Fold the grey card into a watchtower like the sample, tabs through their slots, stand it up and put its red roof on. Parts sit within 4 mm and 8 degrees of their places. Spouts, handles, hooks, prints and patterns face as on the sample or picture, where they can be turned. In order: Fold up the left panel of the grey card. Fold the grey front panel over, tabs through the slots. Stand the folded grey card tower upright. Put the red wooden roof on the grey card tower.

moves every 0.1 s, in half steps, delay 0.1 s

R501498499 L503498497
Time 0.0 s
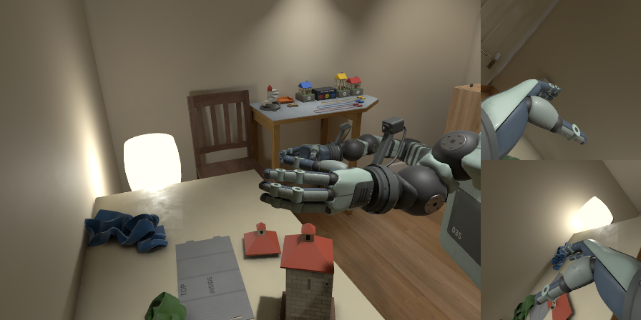C523 R536598474438489422421512560080t513490603i518589604m503590605r489590602e645620527 L511550348408487536534518592081t513510603i518411604m503411605r489410602e604551309

R501494499 L501496499
R503484497e500486500 L501486499e499486501
R503470497e500470500 L503472500e499470501
R504458498e500460500 L504458498e500460500
R503448500e496454502 L504448498e501458499
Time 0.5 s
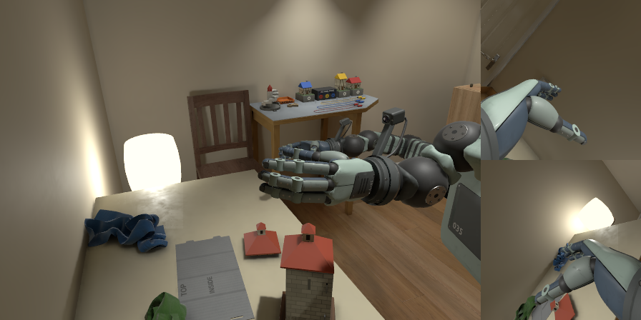C523 R536594474438489422421512560080t513490603i518589604m503590605r489590602e645617527 L511545348408487536534518592081t513510603i518411604m503411605r489410602e604548309

R501446499e496454502 L503446497e501458499
R501452499e497454500 L503452497e500458500
R501458499e500456500 L503458497e499458501
R501460499e500458500 L503460497e499458501
R503456497e500458500 L501458499e499458501
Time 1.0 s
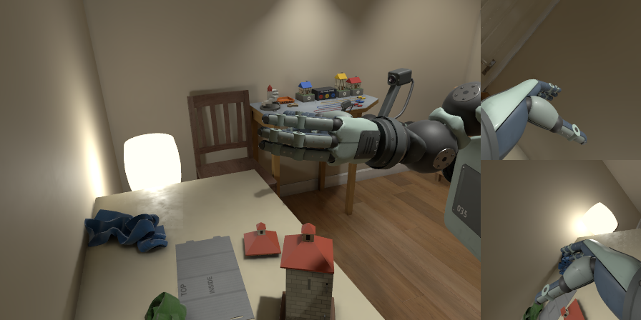C523 R536581474438489422421513560080t513490603i518589604m503590605r489590602e645605527 L511532348408487536534518592081t513510603i518411604m503411605r489410602e604536309

R504456498e500458500 L503458500e499458501
R504456498e500458500 L504458498e497460500
R501456499e499458501 L504456498e499460499
R501454499e497456500 L503456497e500458500
R501460499e500458500 L503462497e499460501
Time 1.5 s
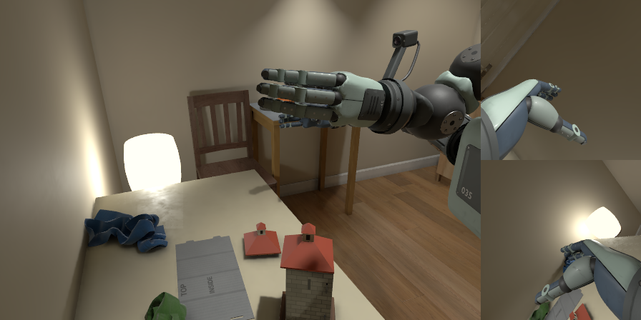C523 R536569474438489422421512560080t513490603i518589604m503590605r489590602e645594527 L511521348408487537534518592081t513510603i518411604m503411605r489410602e604525309

R503470497e504462498 L501470499e494462500
R503482497e504474498 L501482499e493474502
hold
hold
hold
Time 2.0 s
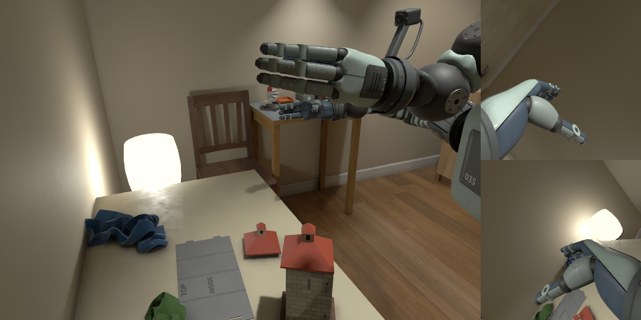C523 R536564474438489422421513560080t513490603i518589604m503590605r489590602e645586527 L511516348408487536534518592081t513510603i518411604m503411605r489410602e603517309

hold
hold
B501495502
B504487506
R502500504 B507478511
B510469516
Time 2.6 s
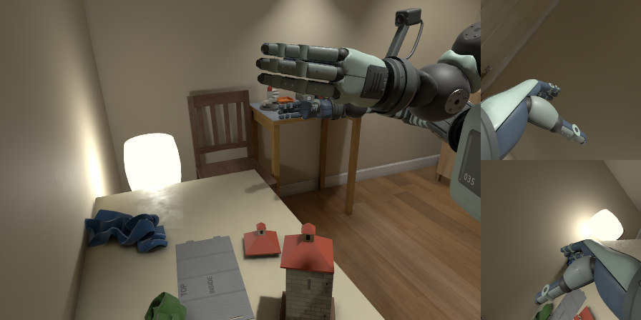C523 R535564474439489421421512560080t513490603i518589604m503590605r489590602e644586529 L511516348408487536533518593081t513510603i518411604m503411605r489410602e604517311

B512461520
B515455522
B517449525
B518443528
B519440530
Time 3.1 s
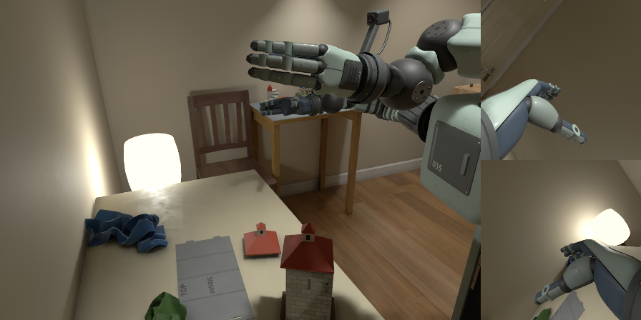C523 R522564488445489417417512554080t513490603i518589604m503590605r489590602e626586550 L508516360405487529526518595081t513510603i518411604m503411605r489410602e603517329

B521438532
B521438531
B520439531
B520439531
B519443529
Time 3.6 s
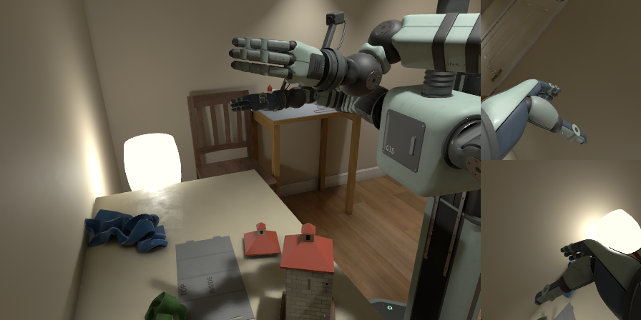C523 R500564505455489411411513543080t513490603i518589604m503590605r489590602e597586579 L501516377402487517515518597081t513510603i518411604m503411605r489410602e600517357

B517446527
R501498499 B515453523
B513460520
B510467517
B508475513
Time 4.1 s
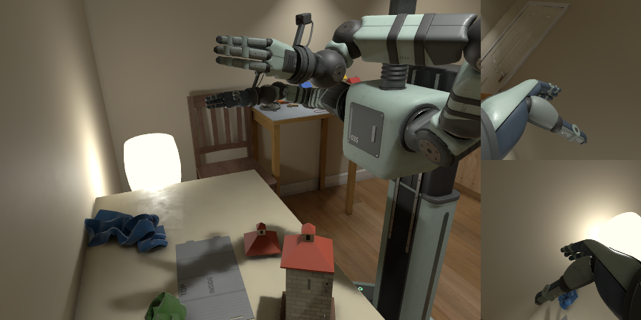C523 R480564518464489407407513535080t513490603i518589604m503590605r489590602e570586600 L494515391401487508505518598081t513510603i518411604m503411605r489410602e594517379

B505483508
B502492504
hold
hold
hold
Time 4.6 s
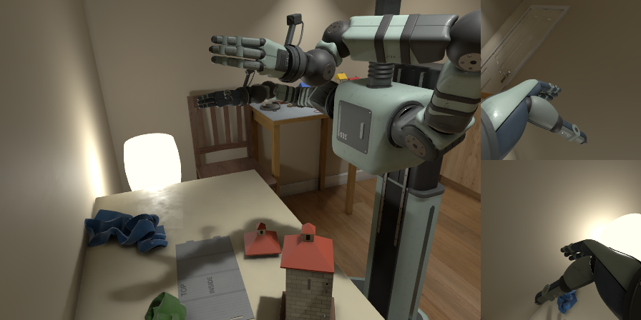C523 R475564521467489406406513532080t513490603i518589604m503590605r489590602e562586606 L492516394401487505502518598081t513510603i518411604m503411605r489410602e593517386

hold
hold
hold
hold
hold
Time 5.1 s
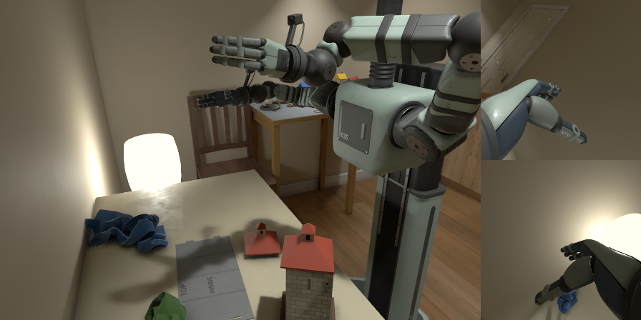C523 R475564521467489406406513532080t513490603i518589604m503590605r489590602e562586605 L492516393401487505503518598081t513510603i518411604m503411605r489410602e593517386

Rt502501500i500501500
Rt523515502i501505498m500505499r500502500
Rt545540494i502519490m500516497r499510496
Rt547564477i504527482m500526491r498520490
Rt520574463i504523482m500530484r497522487
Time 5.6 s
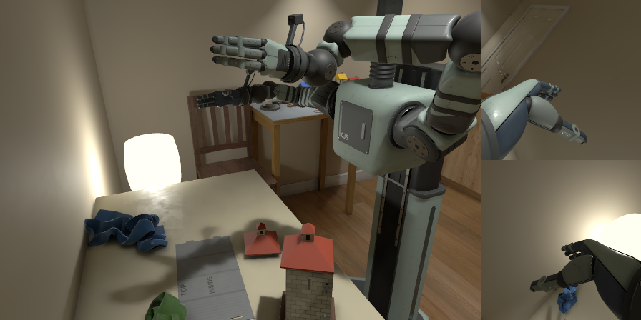C523 R475564520467489406406513532079t537504605i519596601m503596604r489593601e562586605 L492516393401487505503518598081t513510603i518411604m503411605r489410602e593517386

Rt490561465m500522485r497521484
Rm500510491
Ri500503496m501504495
Rt493505498i500503496
Rt496502500m500502498
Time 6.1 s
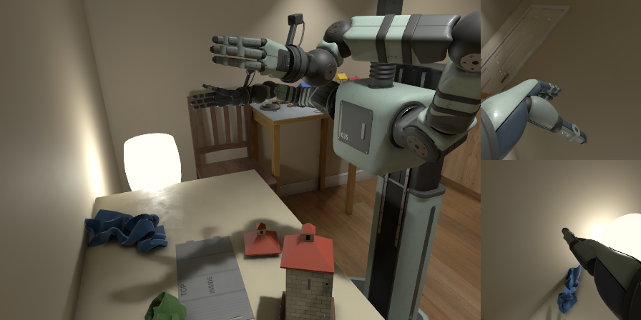C523 R475564520467489406406512532024t550585564i522617586m503627588r486621583e562586605 L492516393401487505502518598081t513510603i518411604m503411605r489410602e593517386

Li499500500m500511500r500504501
Rt499501499 Li497500500m500533492r500524499
Li496500500m501547473r501550481
Rt501500499 Li496500500m502538461r502549460
Lm502519467r502528457
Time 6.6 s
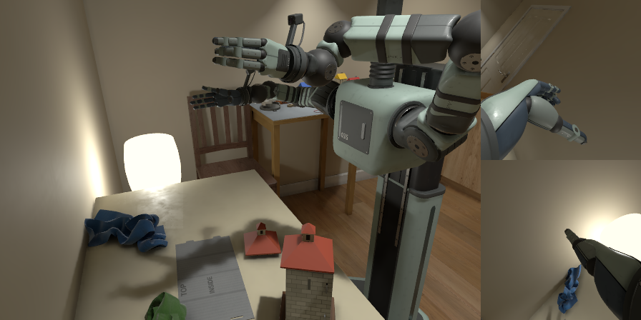C523 R475564520467489406406512532023t547587563i522617586m503629585r486621582e562586605 L492516393401487505502518598070t513510603i515411604m504445596r489439599e593517386

Rt499500500 Lm501505483
Rt499500500
Lr500500497
R503506491504496501500 L501508499496504499500t500498501i500507502
R505520469513488507500 L497530500486514498500t500494501i500510498
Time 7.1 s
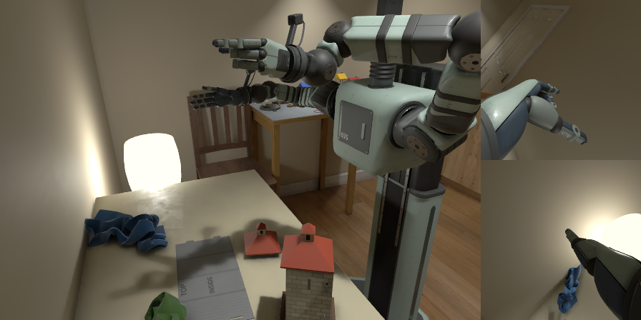C523 R475564520467489406406512532023t546587562i522617585m503629585r486621582e562586605 L492516393401487505502518598061t513511603i513411604m505463563r491467556e593517386

R505532450520484511500 L497548497477520498500t500492500i500512493e539564429
R504532449523484511500 L500546494477520498500t500490495i500510488e544572429
R504530455522484509500 L501538496480518498500t500491494i500509489e543564445
R506528459520482511500 L501536501477520498500i500503494e533556459
R506530459522480512500i500503497 L502538504474522498500i500503497e523552467
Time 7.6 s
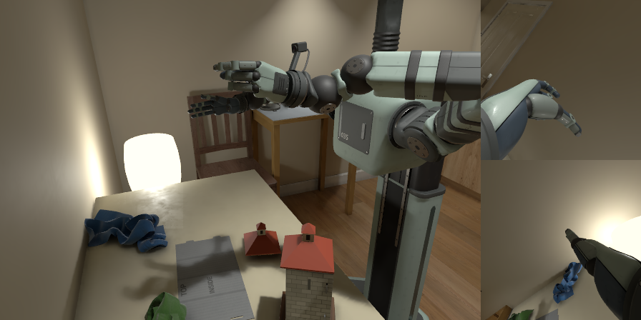C523 R476572509480503402402501520023t546587562i522617585m503629585r486621582e555581605 L491526393403492521517534593037t512496603i513429594m505464563r491467556e601531372

R504532452524480512500 L500536500474524498500t500503491e513546474
R504534449527480512500 L499538499473524499500t499499489e506538481
R504534449527478512500i501502497 L497540497472524498500t499498493
R505532450526476513500i501502497 L499538499472524498500t500496494
R507530452526478513500 L500534500472526498500t500496496
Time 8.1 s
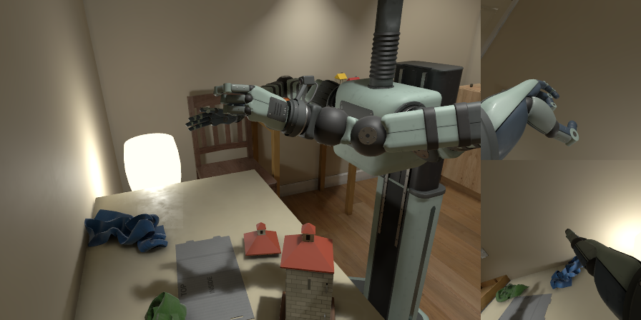C523 R477582496498525403401487499025t546587562i522620582m503629585r486621582e544573601 L490538394409502542537554576033t513493594i513432591m505464563r491467556e605542366

R506532453527478512500i500501498 L499534501472526498500t500498500i500502500m500500499
R506530453527478512500 L497536500472524498500t500497501i500505500m500500498r500499498
R504530455526478513500 L496536502474524498500t500500499i500500501m500500499r500500499
R504530452527478515500i500503497 L496534502473524497500t501499498i500498500m500500501
R506530453527478512500 L497532503473524497500t500500499m500500501
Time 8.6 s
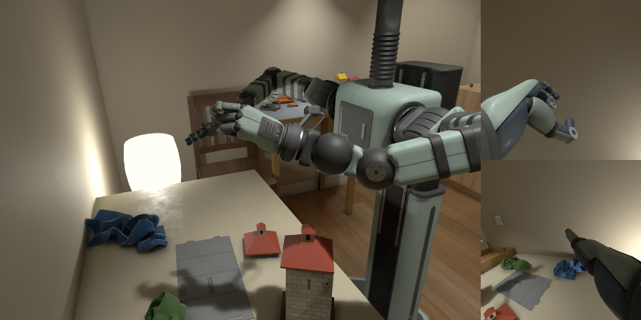C523 R479592483513549414406479474024t546587562i522619584m503629585r486621582e530562593 L489548394421517559552569550027t513489592i513435591m505463561r491466555e605546364

R506530453527478512500 L499534501473524497500r500500501
R506530453526478513500 L499532501472524498500
R506530453526478513500 L497532503473524497500
R506530456526478513500 L497532503473524497500
R506530456526480513500 L497532503473524497500
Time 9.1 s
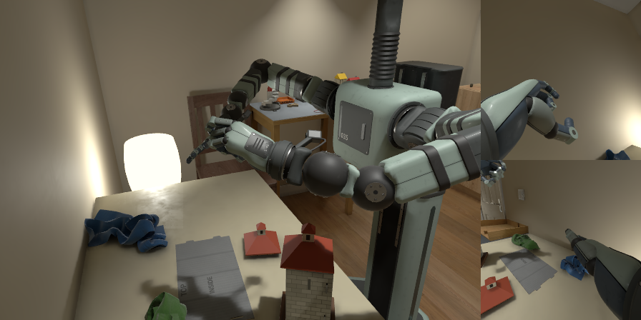C523 R480601471523571433417478449025t546587562i523622580m503629585r486621582e518552578 L488558395436536568562576517029t513489591i513432591m505464562r491466556e599546365

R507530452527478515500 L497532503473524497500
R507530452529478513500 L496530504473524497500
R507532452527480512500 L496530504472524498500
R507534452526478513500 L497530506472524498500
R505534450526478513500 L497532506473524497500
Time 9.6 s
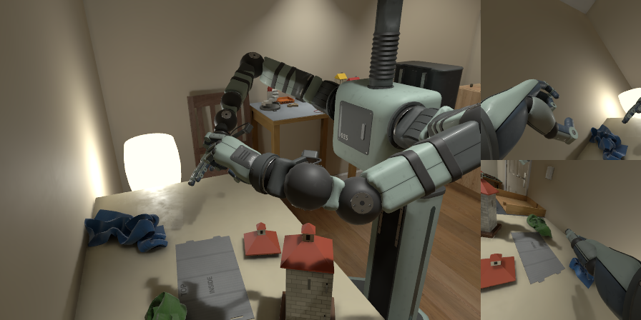C523 R481610458524588458432485429025t546587562i523622580m503629585r486621582e510544558 L487568395454556569565575483029t513489591i513432591m505464562r491466556e590545367

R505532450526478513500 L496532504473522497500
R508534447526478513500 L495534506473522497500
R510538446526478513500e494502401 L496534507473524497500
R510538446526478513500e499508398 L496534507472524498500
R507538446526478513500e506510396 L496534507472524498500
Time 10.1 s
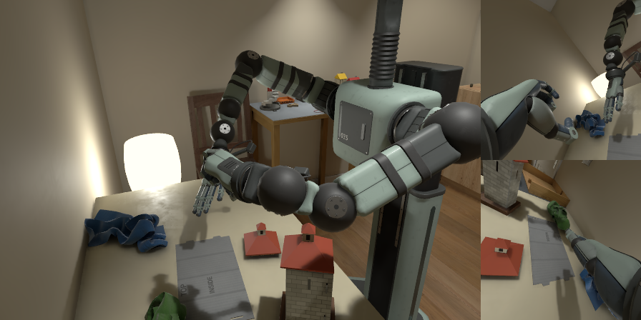C523 R483620444519597486450498414025t546587562i523622580m503629585r486621582e507541533 L486578396470574561559564451029t513489591i513432591m505464562r491466556e578548370

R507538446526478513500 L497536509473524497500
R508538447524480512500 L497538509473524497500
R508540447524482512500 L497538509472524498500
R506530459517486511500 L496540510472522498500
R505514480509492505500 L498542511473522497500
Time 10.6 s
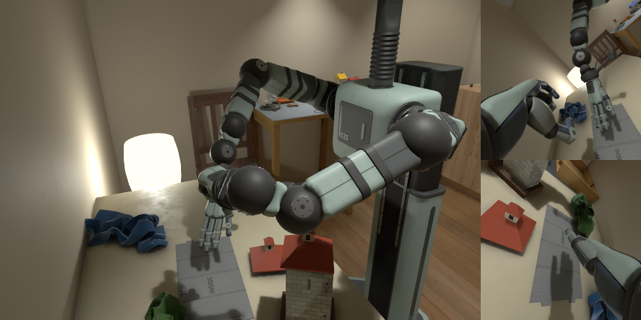C523 R484631430508599513467515407025t546587562i523622580m503629585r486621582e511545505 L485589396484588545546547425029t513489591i513432591m505464562r491466556e567552375

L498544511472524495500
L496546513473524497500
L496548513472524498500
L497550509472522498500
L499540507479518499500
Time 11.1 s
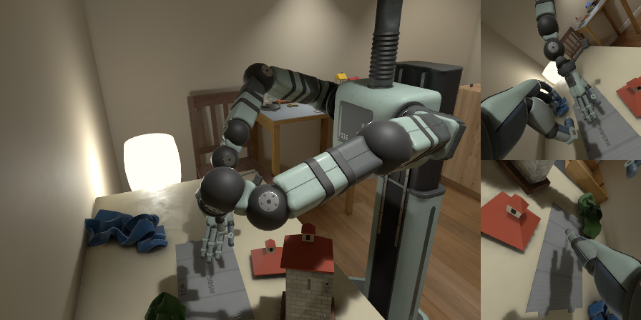C523 R484633427505598517470518406025t546587562i523622580m503629585r486621582e513546500 L484602398495597523528524407029t513489591i513432591m505464562r491466556e557557383

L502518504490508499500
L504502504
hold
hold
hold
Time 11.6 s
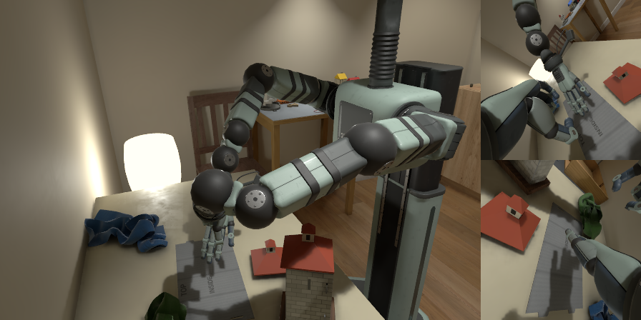C523 R484633427505598517470518406025t546587562i523622580m503629585r486621582e513546500 L484607398497599514521514403029t513489591i513432591m505464562r491466556e554558386

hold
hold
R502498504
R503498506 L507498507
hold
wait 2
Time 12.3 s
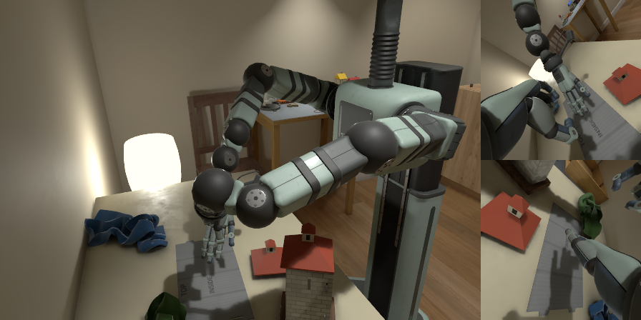C523 R485633428505598517470518406025t546587562i523622580m503629585r486621582e513546500 L484607398497599514521514403029t513489591i513432591m505464562r491466556e554558386

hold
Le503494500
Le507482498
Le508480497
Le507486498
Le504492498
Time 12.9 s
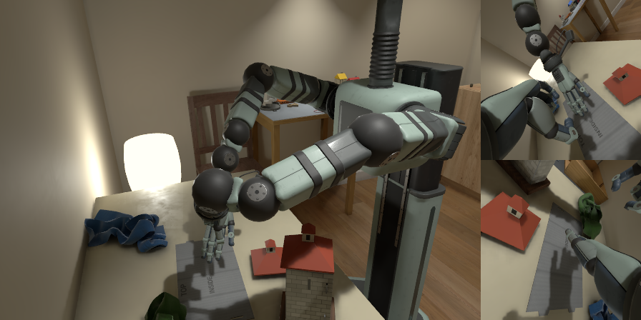C523 R485633427505598517470518406025t546587562i523622580m503629585r486621582e513546500 L484607398497599514521514403029t513489591i513432591m505464562r491466556e556554385

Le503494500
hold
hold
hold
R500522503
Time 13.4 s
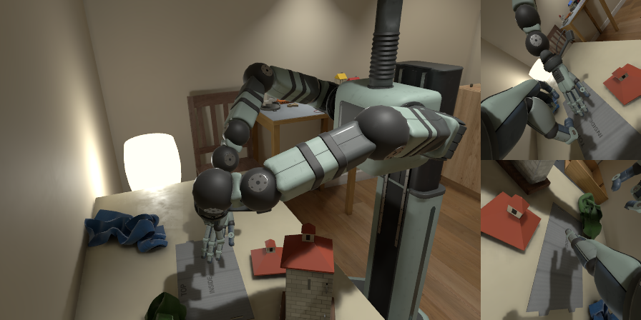C523 R485633428505598517470518406025t546587562i523622580m503629585r486621582e513546500 L484607398497599514521514403029t513489591i513432591m505464562r491466556e557551385

R497546503
R500548503
R500538503
R500528506
R500520511 L502500507
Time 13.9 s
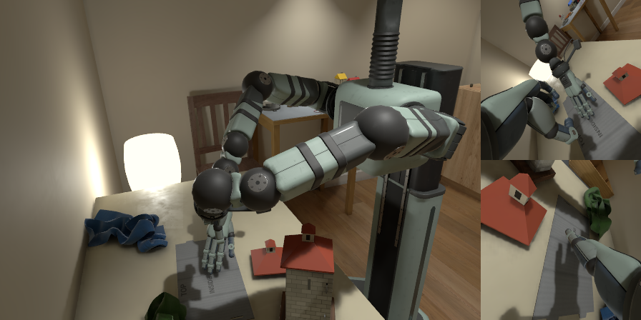C523 R484642428506598517470518406025t546587562i523622580m503629585r486621582e512552499 L484607398497599514521514403029t513489591i513432591m505464562r491466556e557551385

R495512534 L495508523
R492508555 L486518542
R488504568r499500499 L481524556
R490502573 L479526560
R491502571m499496506r499500500e483494550 L479528560
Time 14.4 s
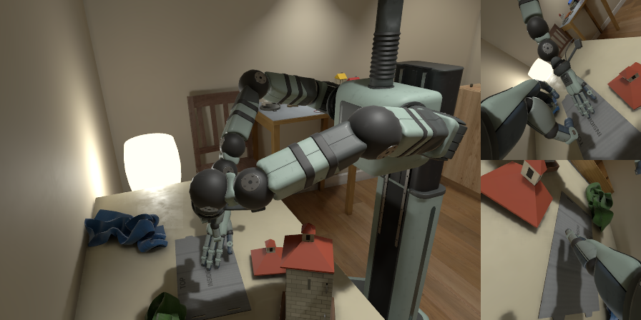C523 R482645436505599516470516406027t546587562i523622580m504633581r486622581e509551506 L481611405497599514521514403029t513489591i513432591m505464562r491466556e554552388

R491502568m499495506r500500501 L481528559
R491502565m499495507 L483532553
R491502568m499494507 L486538547
R491502568m499493508r500500499 L489542539
R489502567501502499500 L493544531
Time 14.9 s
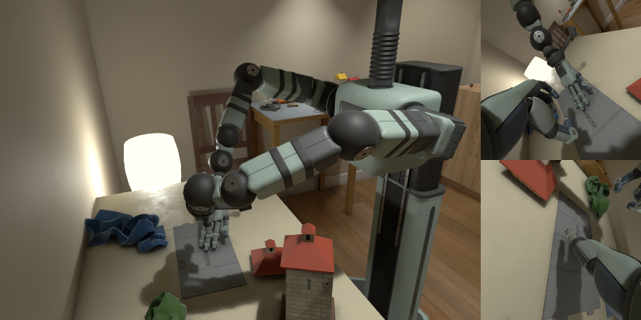C523 R479645453504599516470516406027t546587562i523622580m504633581r485622581e505548520 L476620420497599514521514403029t513489591i513432591m505464562r491466556e548556394

R489502567m499492509r501500500 L495546523
R490502570m498491509r500500501 L498548517
R491504568m498491509 L500548514
R492504567 L502548513
R493504560m499492509 L499542510
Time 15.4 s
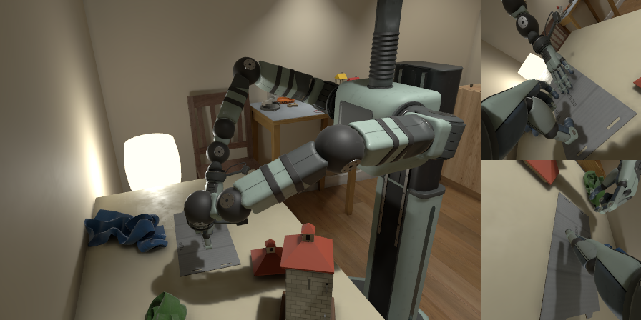C523 R476645470504599515470515406026t546587562i523622580m504629585r485622582e505545533 L474633426498599514521514403029t513489591i513432591m505464562r491466556e544564398

R495504553m499491509 L500536508
R498504534m499492509 L502520507
hold
hold
R503506506m498493507
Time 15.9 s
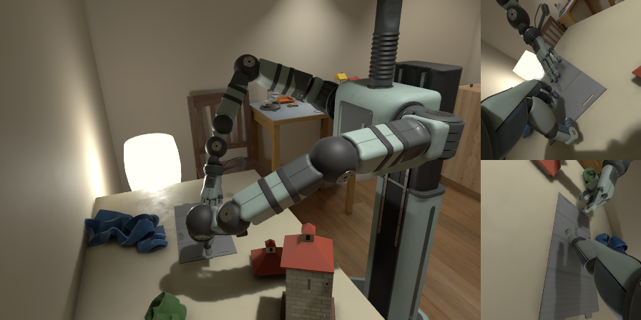C523 R474644480504599514470515406026t546587562i523622580m504629585r485622582e505544540 L473641428497599514521514403029t513489591i513432591m505464562r491466556e543569400

hold
Rm499493507
Rm499492508
hold
Rm499491508
hold
L501498499
Rm499491509
hold
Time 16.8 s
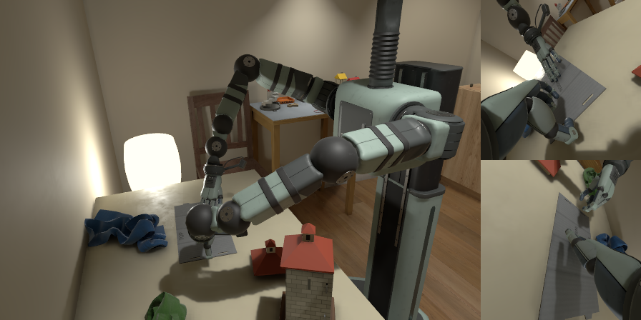C523 R474645480504599514470515406025t546587562i523622580m504628585r485622582e505544540 L473641427497599514521514403029t513489591i513432591m505464562r491466556e543569400

hold
R503510506 L504516498
R503514506 L504530496500498500500
R503514506 L504530498
Rm499491509 L501520501
L501510501
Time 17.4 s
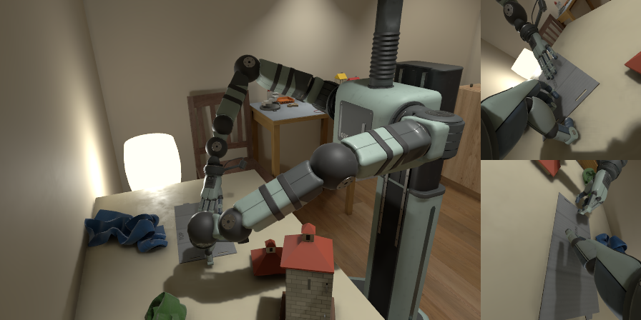C523 R474645480504599513469514406025t546587562i523622580m504629585r485622582e505545541 L474645427497599514522514404029t513489591i513432591m505464562r491466556e543573400

hold
Rm499491509
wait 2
L500504508
L498504517
L496504521
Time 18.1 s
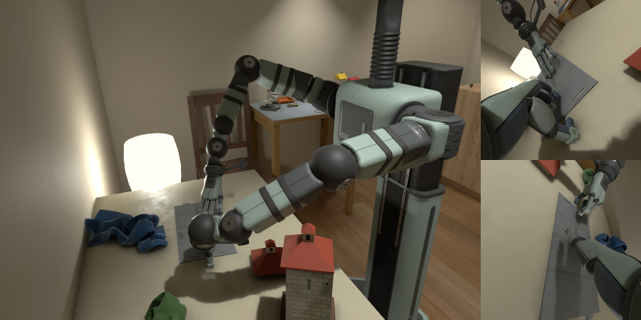C523 R474645480503599513469513406025t546587562i523622580m504629585r485622582e505545541 L473646427497599513522514403029t513489591i513432591m505464562r491466556e543574401

Rm499491510 L498504520t499500499
L500504514
R503510506
Rm499490510
Rm499489510
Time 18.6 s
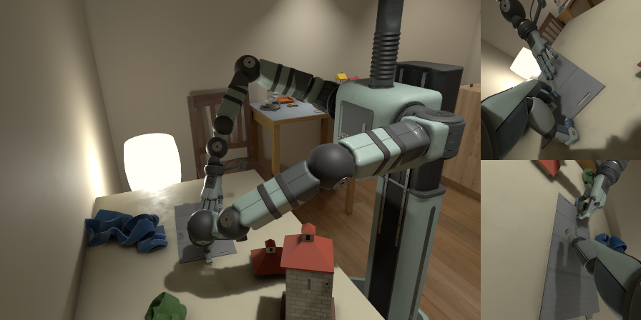C523 R474645480503599513469513406026t546587562i523622580m504629586r485622582e505545541 L473646430497599513522514404029t512490591i513432591m505464562r491466556e542574402

hold
Rm499491509 Lt501499499
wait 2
Rm499491508 L503498508
Rm499492508 L503490511
Rm499491508 L500482511t500498499
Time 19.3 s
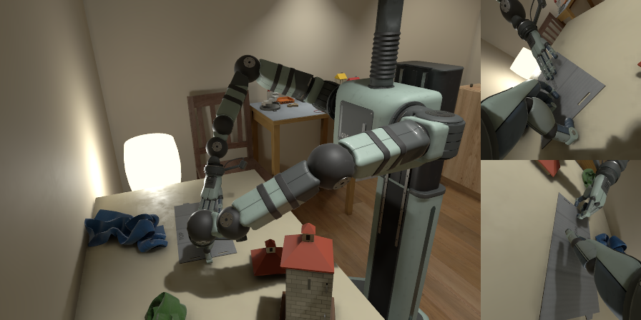C523 R474645480503599513469513406025t546587562i523622580m504629586r485622582e505545541 L473646430497599513522514404029t513490591i513432591m505464562r491466556e542574402

L500476511
L500472514
Rm500491509 L501468517
L499466521
L497464527t499497499
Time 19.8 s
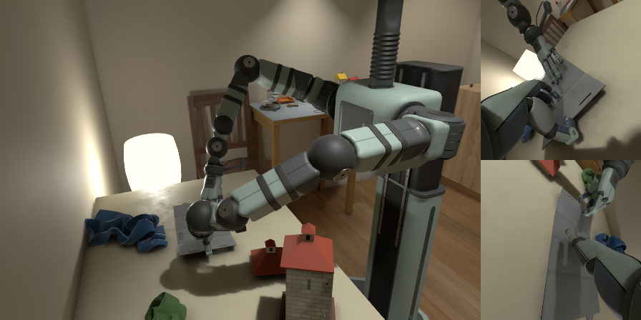C523 R474645480503599513469513406025t546587562i523622580m503628586r485622582e505545541 L472640431497599514522514404030t513490591i513432591m505464562r491466556e542568402

L495464534
Rm501492508 L496466540
L493470543
Rm501493508 L493478546
Rm501493508 L492486547
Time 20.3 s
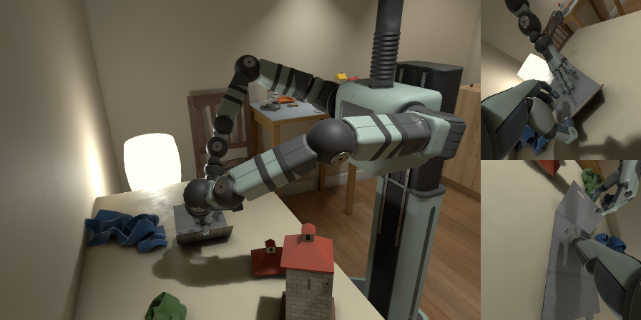C523 R474645480503599513469513406025t546587562i523622580m503628586r485622582e505545541 L471630439497599514522514404028t513488590i513432591m505464562r491466556e542561405

Rm502493508 L493492548
Rm502493507 L493498548
L492500544t501501500
L494504538
Rm500493507 L494506536
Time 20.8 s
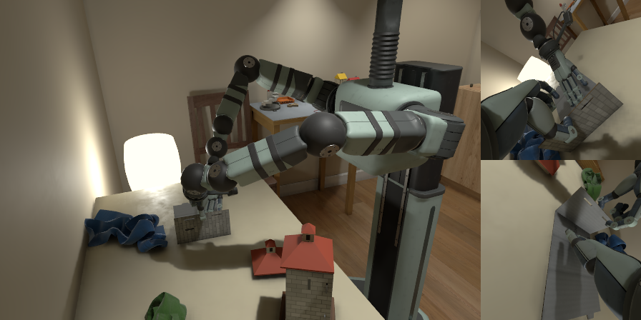C523 R473645480503599513469513406026t546587562i523622580m504629585r485622582e505545541 L468628451497599514522514403027t513487590i513432591m505464562r491466556e539561411

L494508530t500501500
Rm500492508 L497508524
L499506513t500501500
hold
hold
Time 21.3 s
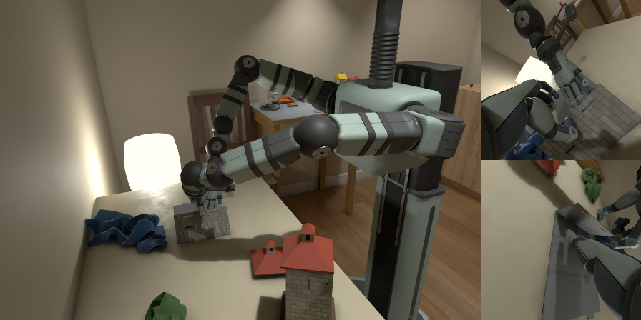C523 R474645480503599513469513406026t546587562i523622580m504629585r485622582e505545541 L466630459497599514522514403028t513489590i513432591m505464562r491466556e538563416

Rm500492508 Lt500501500
hold
hold
hold
hold
L501500496
